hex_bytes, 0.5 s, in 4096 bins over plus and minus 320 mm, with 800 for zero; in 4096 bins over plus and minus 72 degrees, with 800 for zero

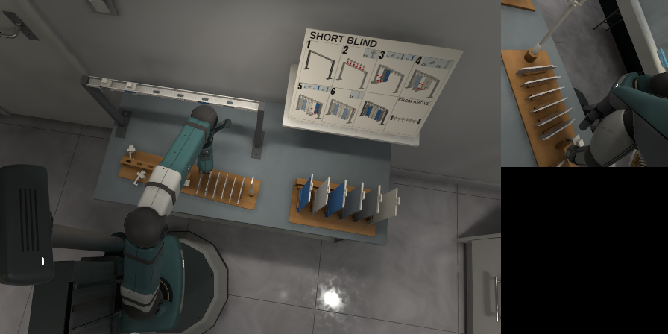R -154 1150 342, -28 94 19, 11 23 -97, 16, tips 16 25 124, 15 69 125, 6 44 74. Base. Camera 1316, 1 96 27, 100 -1 0

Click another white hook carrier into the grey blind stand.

800800800800800800D478008008008008008008008008005C58067DC
